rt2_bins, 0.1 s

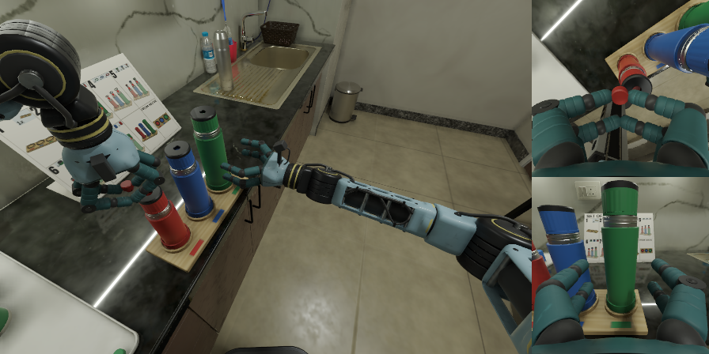R 539 59 995, 42 91 0, 91 -42 0, 82, tips 19 -49 131, 19 49 131, -19 48 131, -19 -49 131. L 367 223 1064, -1 1 -100, 53 -85 -1, 14, tips 19 15 108, 19 -16 109, -19 -6 108, -19 6 108. Base. Camera 133 -2 1367, 68 -2 -74, -3 -100 0

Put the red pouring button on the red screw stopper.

0 128 128 128 128 128 128 68 128 128 128 128 128 128 128 128 128 128 128 128 129 125 127 128 128 128 255 128 128 128 128 128 128 128 128 128 128 128 128 128 128 128
